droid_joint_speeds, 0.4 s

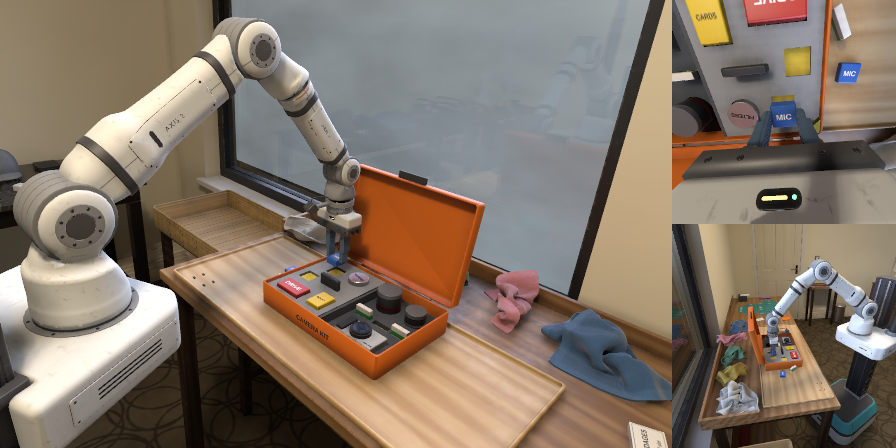R joints 23 49 92 0 39 2, 603 -228 106, 0 0 -100, 41 91 0, 35. Torso joints 573. Camera -399 -601 645, 86 33 -39, 37 -93 5

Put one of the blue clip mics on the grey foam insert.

[0.00, 0.05, -0.01, 0.00, -0.04, 0.00, 1.00, 0.000]
